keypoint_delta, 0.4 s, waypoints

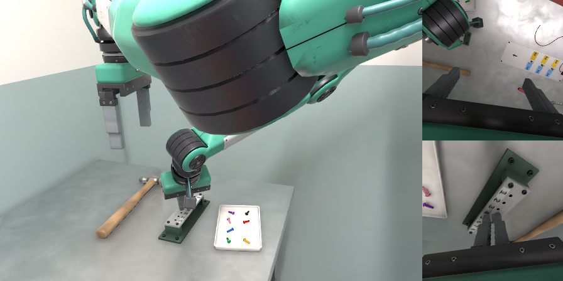R -83 448 739, -11 90 43, -95 3 -32, 7. L -147 184 558, 0 100 0, -20 0 -98, 110. Camera 505, -1 35 94, 100 3 0

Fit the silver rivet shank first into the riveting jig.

R505512486486488517500488522 L500500500499500500499500500
